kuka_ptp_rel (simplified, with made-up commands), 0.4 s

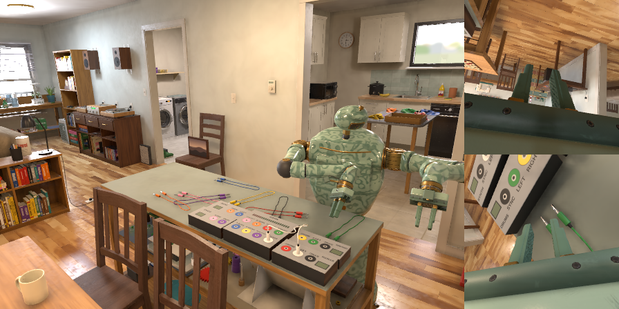R joints 104 3 -89 105 106 -141 28, 529 21 106, 63 -18 -76, -69 -57 -44, 27. L joints 113 61 -84 95 93 -72 49, 688 336 207, 71 -12 -70, 17 99 1, 27. Torso joints 188. Base. Camera 1836 198 758, -85 -44 -28, -45 89 -3

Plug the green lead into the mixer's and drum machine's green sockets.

R: PTP_REL {A1 1.00, A2 -6.04, A3 -5.47, A4 -2.61, A5 0.06, A6 -0.53, A7 -9.77}
L: PTP_REL {A1 0.11, A2 0.05, A3 0.04, A4 0.09, A5 0.07, A6 -0.12, A7 0.06}
